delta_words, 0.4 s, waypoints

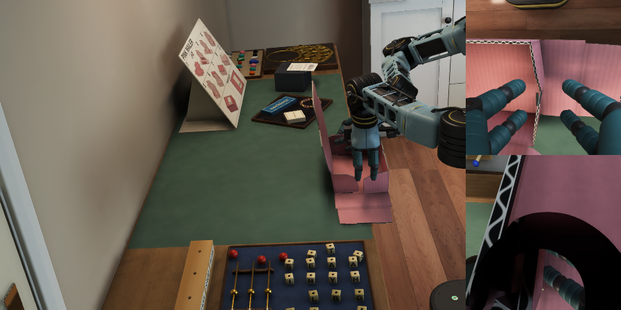R 221 801 1525, -69 71 13, -10 9 -99, 3, tips 18 -12 127, 19 7 126, -19 5 129, -19 -14 129. L 240 757 1300, 1 99 11, -10 11 -99, 36, tips 19 27 131, 19 -26 131, -19 -25 131, -19 27 131. Base. Camera 1640, -5 46 88, 99 11 0

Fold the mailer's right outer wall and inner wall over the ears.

R right 1 down 4 near 1 tipaway 0 close 3t500516492i500480489m500467472r500536475 L right 26 near 101 tipaway 40 cw 1 tipright 5 open 1t499501499i500499500m500500499r500500500 B500500500
